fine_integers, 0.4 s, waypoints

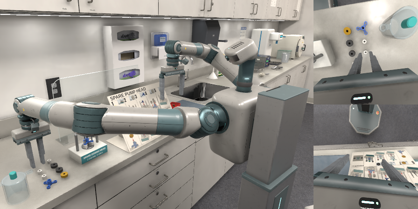R 435 80 235, 0 0 -100, 0 100 0, 128. L 486 780 55, -1 0 -100, -20 98 0, 29. Base. Camera -479 891 615, 75 -57 -34, -61 -79 0
43479,7953,23490,-5,-31396,28,12800,48574,77995,5544,3092,-31205,-44,2882,0,0,0

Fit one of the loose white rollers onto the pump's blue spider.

43467,7940,23493,-4,-31395,44,12800,48580,77978,1587,3127,-31289,5,2882,-1,-7,-1
